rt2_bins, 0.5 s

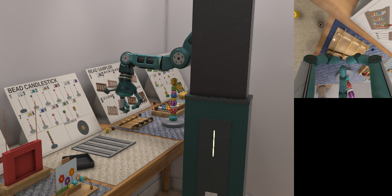R 125 466 88, 33 -4 -94, 93 -13 33, 17, tips 0 -17 136, 15 8 136, -15 8 136. Base. Camera -1511 -248 560, 91 35 -23, 36 -93 1

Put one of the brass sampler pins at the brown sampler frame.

0 123 129 118 128 128 129 224 128 128 128 128 128 128 128 128 128 128 128 128
